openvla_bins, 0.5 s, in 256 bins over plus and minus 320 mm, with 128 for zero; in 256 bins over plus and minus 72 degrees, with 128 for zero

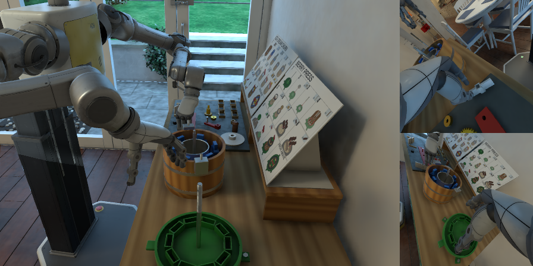R -107 82 672, -2 87 50, 78 -30 55, 104, tips 9 -10 133, 25 112 135, 6 113 135, -11 113 131. L -68 -4 1185, -2 87 50, 25 -48 84, 9, tips 16 -33 134, 17 -68 135, 7 -47 81, -11 -43 71. Base. Camera 1463, 2 -87 -50

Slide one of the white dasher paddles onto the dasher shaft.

128 128 128 128 128 128 255 128 128 128 128 128 128 128 128 128 128 128 128 128 135 132 128 128 128 22 128 128 128 128 128 128 128 128 128 128 128 128 128 128 128
